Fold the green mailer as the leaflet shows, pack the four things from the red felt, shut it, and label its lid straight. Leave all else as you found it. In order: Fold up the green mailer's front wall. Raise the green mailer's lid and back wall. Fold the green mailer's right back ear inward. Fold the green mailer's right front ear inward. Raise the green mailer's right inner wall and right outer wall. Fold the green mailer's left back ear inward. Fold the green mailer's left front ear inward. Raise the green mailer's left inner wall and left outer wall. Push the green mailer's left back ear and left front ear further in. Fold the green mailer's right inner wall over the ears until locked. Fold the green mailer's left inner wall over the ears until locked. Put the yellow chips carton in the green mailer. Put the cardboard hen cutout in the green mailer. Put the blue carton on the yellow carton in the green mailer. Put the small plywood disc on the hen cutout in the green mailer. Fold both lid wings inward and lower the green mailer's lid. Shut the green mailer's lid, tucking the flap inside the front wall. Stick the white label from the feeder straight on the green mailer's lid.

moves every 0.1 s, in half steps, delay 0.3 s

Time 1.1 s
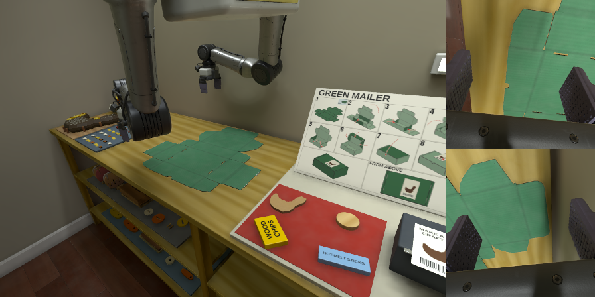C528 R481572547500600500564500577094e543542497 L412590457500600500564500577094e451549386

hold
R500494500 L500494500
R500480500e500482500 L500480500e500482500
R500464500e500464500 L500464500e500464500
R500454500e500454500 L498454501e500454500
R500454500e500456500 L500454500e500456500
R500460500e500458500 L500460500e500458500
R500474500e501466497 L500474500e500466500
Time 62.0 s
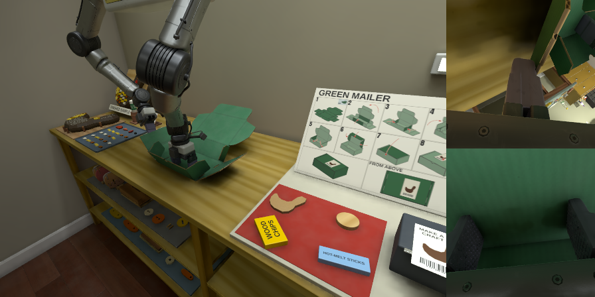C528 R455622445500600500575500434090e467520386 L414602493528578444560440447000e349504527

L553474457526486499500
L552482455528488503500
L548486457525490505500
L541492465519494506500
L529496475513496505500
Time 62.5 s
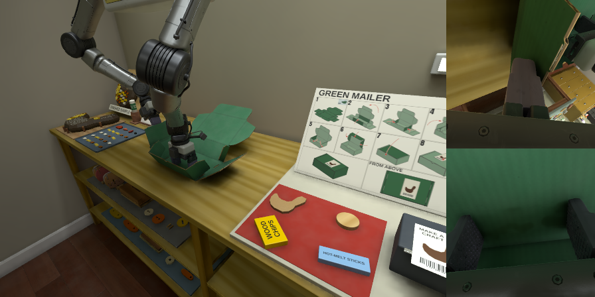C528 R455622445500600500575500434090e467520386 L426594483533585460564449443000e346508513

L517498486
L505500494503500501500
hold
L500500500
hold
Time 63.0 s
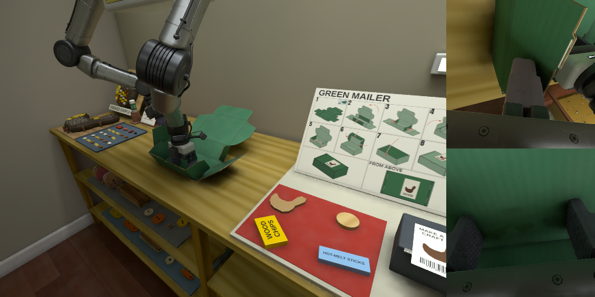C528 R455622445500600500575500434090e467520386 L435592476531591473569459440000e348513501

hold
L491502508
L479504519
L463510535
L451510545499500498500
L444502553500500500500
L444490553501500502511
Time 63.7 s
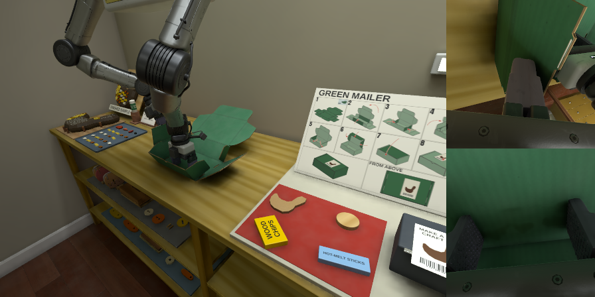C528 R455622445500600500575500434090e467520386 L433592477531591473569459440000e347512503

L453470544507500507500
L465454531512502514527
L488452508518508519500
L508460494525516522540
L521478481528534520533
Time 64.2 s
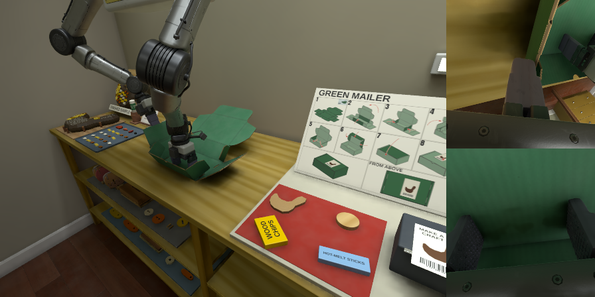C528 R455622445500600500575500434090e467520386 L419591489529592475569461439000e340501513

L526494478525554515540
L529506475520570511500
L528512476517578508537
L528518476513580505500e548546511
L527520479512580504533e550540517
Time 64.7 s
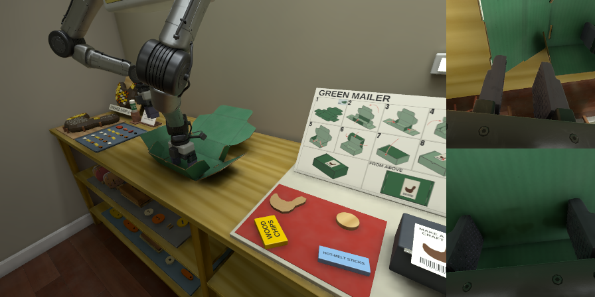C528 R455622445500600500575500434090e467520386 L421583487508599491551488415040e345508509

L528526484508580502500
L525532483503580498523
L524534486501580497500
L523532487498574497500
L517524493499556498500
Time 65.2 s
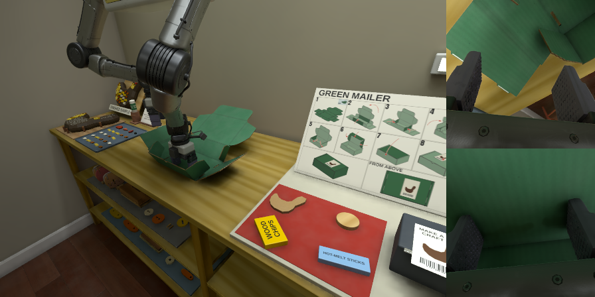C528 R455622445500600500575500434090e467520386 L429588481501600499480500402085e358518513

L511516495499536498500
L505508497499518498500
hold
hold
L502504503498498501500
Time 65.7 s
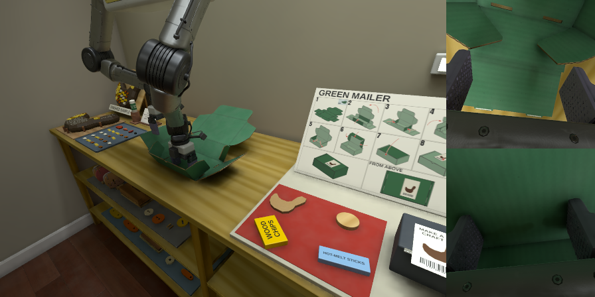C528 R455622445500600500575500434090e467520386 L433595479503600498436500423094e365522517

L509508506
L514516510498500504500
L517522510496500505500
L516522509
L509520506497500502500
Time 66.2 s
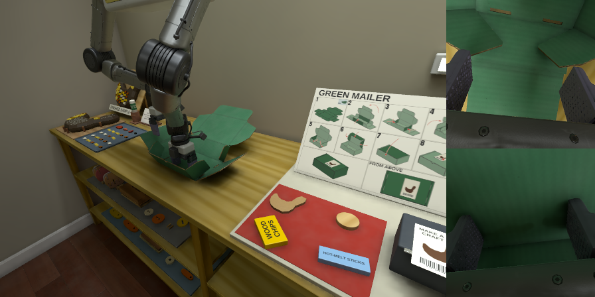C528 R455622445500600500575500434090e467520386 L434596479503600497434499425094e366522518

L501516502
L496510498498500501500
L492506491498500501500
L487506487498500504500
L484506484496500505500
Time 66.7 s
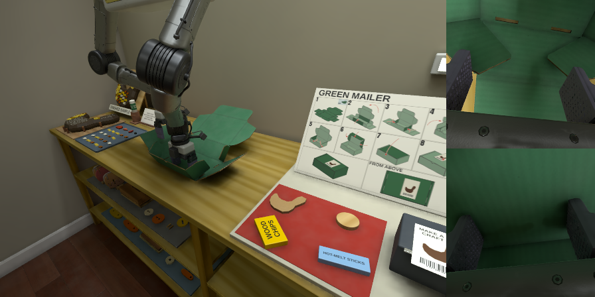C528 R455622445500600500575500434090e467520386 L437601481500600494434496425094e370524518

L486508483495500503495
L488510486498500501500
L492510491502500496489
L497512495504502495500
L498510497507502496491
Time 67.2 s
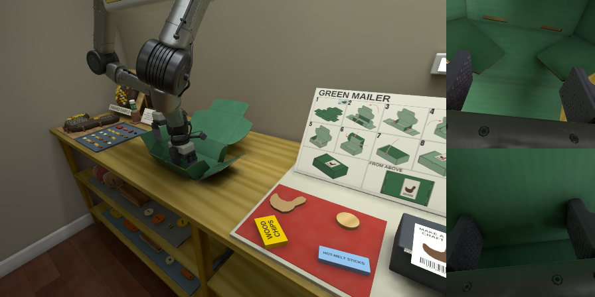C528 R455622445500600500575500434090e468520386 L434602478498600493434493425094e368524516

L502508499505500497500
L502508496501500497492
L502510496
L502508496502500499492
L504510495
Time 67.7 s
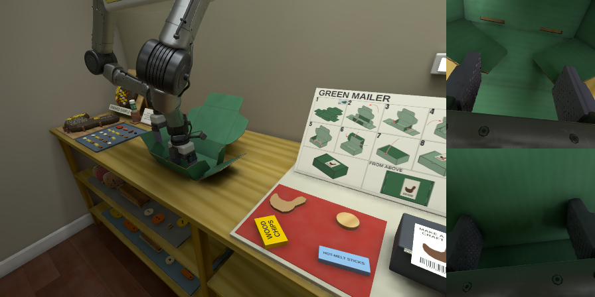C528 R455622445500600500575500434090e467520386 L434603477502600497434499425072e368524515

L503510493500498500497
L503510493
L503510493
hold
L501512494
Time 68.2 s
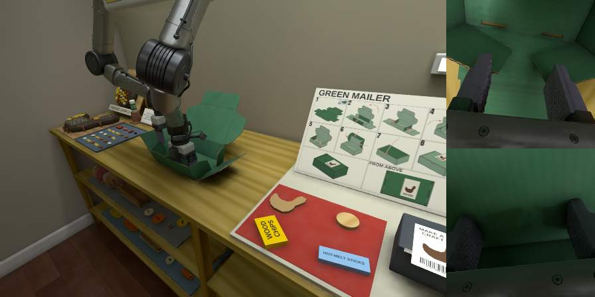C528 R455622445500600500575500434090e468520386 L435604477502600498434500425057e369525514

hold
hold
R506496498499500498488
R509474499499500498471e505494482
R518440498e500480461
R523414491500500500460e496466447
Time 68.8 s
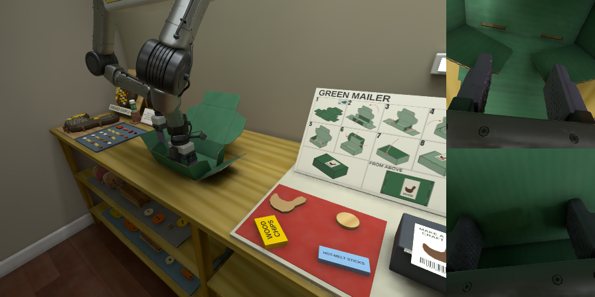C528 R455622445500600500575500434090e467520386 L435604476502600498434500425057e369525513

R535406484500500500460e500462440
R550408473500500500460e512462436
R568424461501500502460
R578442452502500503460
R587462443505500504468
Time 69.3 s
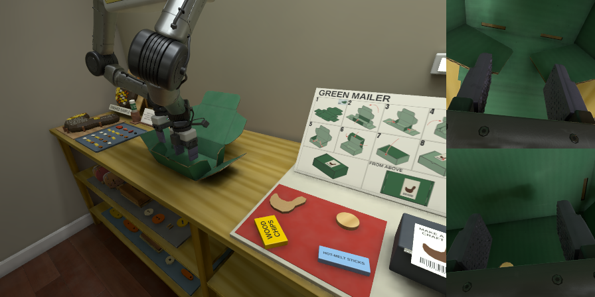C528 R461604443500600500575500434061e469513373 L435604476502600498434500425057e369526513

R590478437507500507469
R594488432508500509500
R595494433508500509479
R593500434508500512500e617464445
R589506435508498516500e631464454
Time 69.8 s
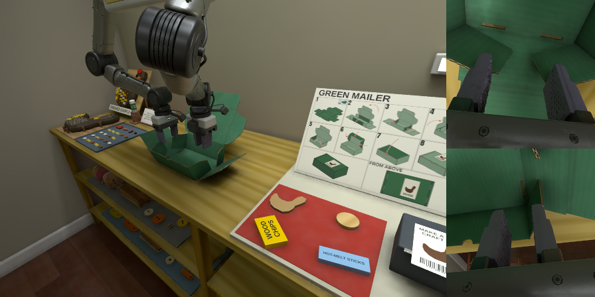C528 R482593430495600504575506434016e487505355 L435604476502600498434500425057e369526513

R582520435508496526500
R570536443508494533500
R552550460507494539500e656496522
R531558474506492542500e652512549
R515558487507492539510e619526562
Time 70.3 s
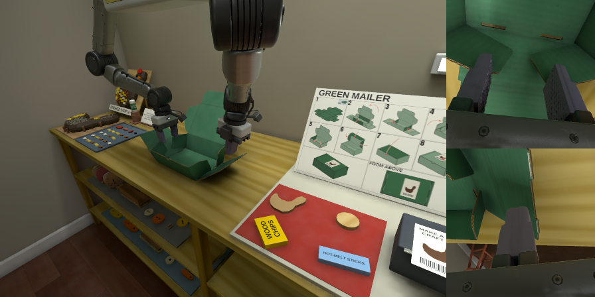C528 R505595413479597511574523437000e522497346 L435604476502600498434500425057e369526513

R500554500508492536508
R480540516508494533525
R470510527510496525500
R468482527510500515530
R473466521510502510500
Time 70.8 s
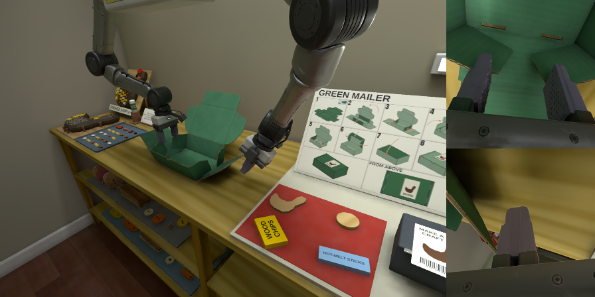C528 R511608409449585514566549443001e546502358 L435604476502600498434500425057e369526513

R476464521511504505540
R477468520513508498540
R473480521514512493540 L499512496499500498494
R471492522514514488532
R472498524512514485530 L499514496500500500483
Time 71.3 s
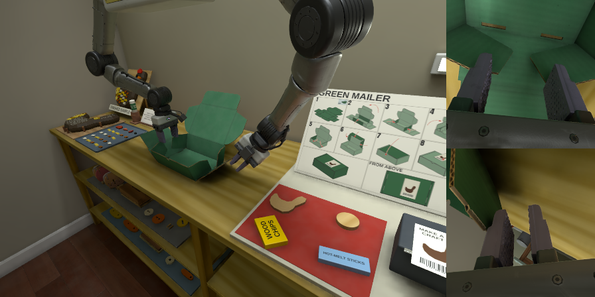C528 R503604416438576522559563449028e546503359 L435604476502600498434500425057e369526513

R477500520508512487500 L501516494
R481502515506510491518 L503516493500500500479
R486504515503506493500 L505514494
R485504513501504494508 L504514495499500498490
R486504515501504494500 L504516495
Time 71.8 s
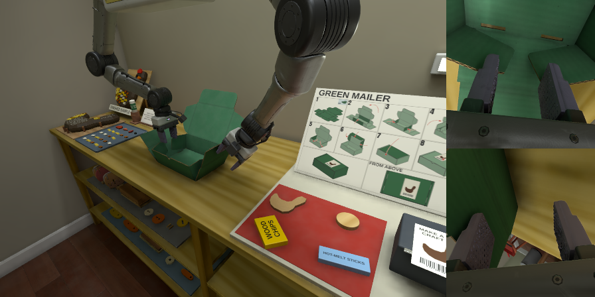C528 R497602422450578537559562449073e536504355 L436605476502600498434500425035e370526513

R481504515499502496504 L502514496
R480504516 L502514496
R481504518501500497500 L502514496
R484502516 L502514496
R490502510
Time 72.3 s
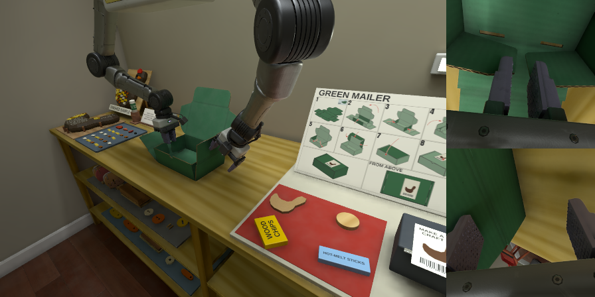C528 R492603426454580539560560447090e526506354 L436607475503600498434500425019e370527512

hold
hold
R502500499
hold
R500500500
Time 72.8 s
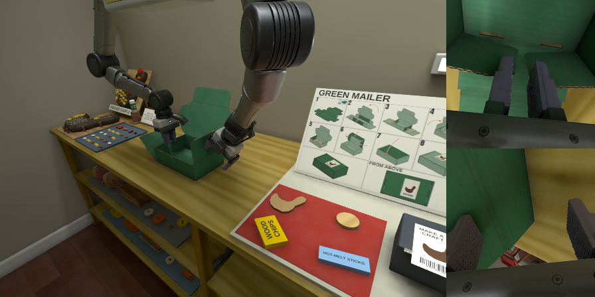C528 R489604429455580540561560448090e523508355 L437607475503600498434500425019e371527512

R497500502
R491502508500500500496
R486502515
R481502518500500500490 L501514497
R477502520
R476504521497502499491
R474502522496502498500
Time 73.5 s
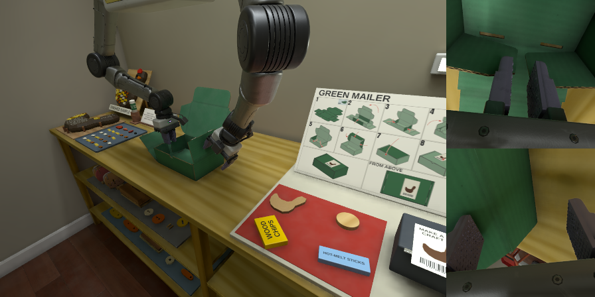C528 R487604431455580540561560448087e519509356 L437607475503600498434500425019e371527512

R475502524494500495497
R475504524493500493500
R474506522490500490496
R476508519487500485500
R480510516485500481495
